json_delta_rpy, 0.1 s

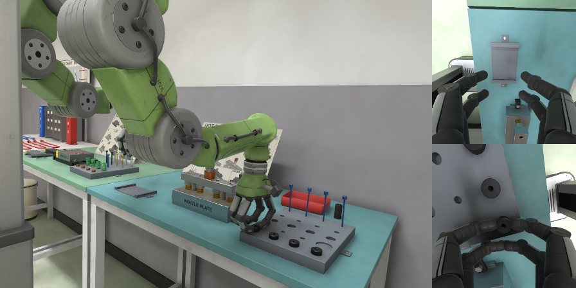R 414 -192 0, 0 0 -100, -96 27 0, 17, tips 18 -16 130, 18 16 130, -18 6 127, -18 -6 128. L 433 335 128, 0 0 -100, 100 0 0, 54, tips 18 35 147, 18 -35 147, -18 -35 147, -18 35 146. Base. Camera -198 -546 299, 78 62 -12, 63 -78 6

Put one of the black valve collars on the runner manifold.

{"right": {"position": {"x": 1.9, "y": 5.9, "z": 18.8}, "grip": 0.02}}
